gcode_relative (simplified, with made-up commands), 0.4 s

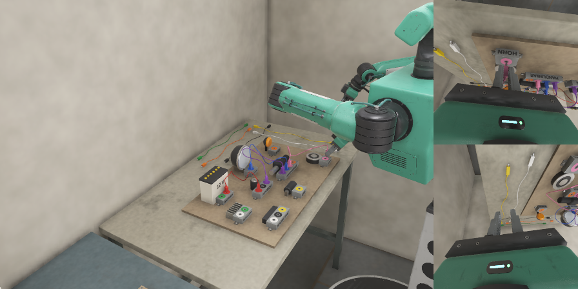R 523 -336 1040, 45 24 -86, -47 88 0, 22. L 421 -114 922, 56 8 -82, -14 99 0, 11. Base. Camera -354 1196 1740, 68 -58 -46, -67 -74 -6

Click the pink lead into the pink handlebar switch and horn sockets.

T1 G91 G1 X-0.3 Y0.0 Z0.2
T2 G91 G1 X6.8 Y1.6 Z-15.6 A0.0 B0.0 C0.0 S0.0
